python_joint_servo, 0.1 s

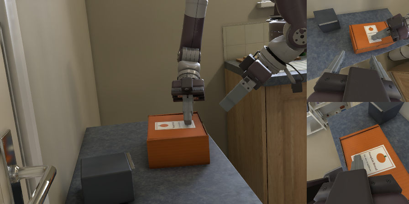R joints -11 43 53 71 -76 -40 17, 453 27 96, 19 67 -71, 96 -27 0, 0. L joints 17 21 56 121 -36 -59 -15, 365 166 174, 63 -34 -70, -47 -88 0, 78. Torso joints 845. Base. Camera 620 1054 398, -7 -97 -23, -99 9 -9
right.servo_j([-0.185, 0.749, 0.928, 1.246, -1.334, -0.702, 0.297])
right.gripper.move(0.000)
left.servo_j([0.304, 0.361, 0.982, 2.106, -0.634, -1.035, -0.256])
left.gripper.move(0.078)
torso.move(0.845)
base.move(0.000, 0.000, 0.000)

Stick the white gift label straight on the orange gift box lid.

right.servo_j([-0.185, 0.740, 0.925, 1.255, -1.340, -0.700, 0.304])
left.servo_j([0.306, 0.360, 0.982, 2.108, -0.635, -1.035, -0.256])
